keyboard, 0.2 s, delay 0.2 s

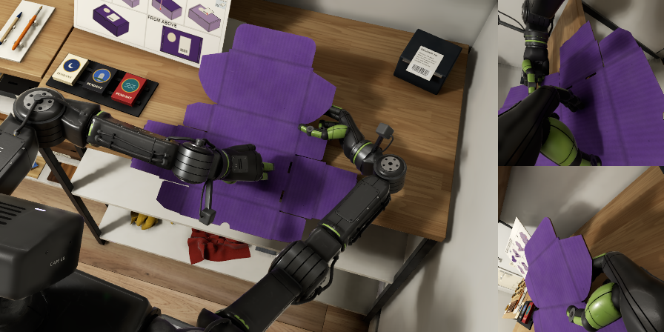R 136 989 679, -96 9 26, 27 19 94, 38, tips 15 21 124, 24 76 126, 6 72 125, -10 41 66, -21 39 60. L -8 1040 566, -9 91 41, -99 -4 -11, 78, tips 15 1 124, 23 -90 126, 6 -95 125, -10 -40 66, -21 -39 59. Base. Camera 1068, 1 87 49, 100 -1 0

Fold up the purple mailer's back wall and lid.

R> a1 s3 i2 l1 x2 index 0 -2 0 ring -1 -1 1 L> w3 i7 e5 l1 z9 index 0 -1 0
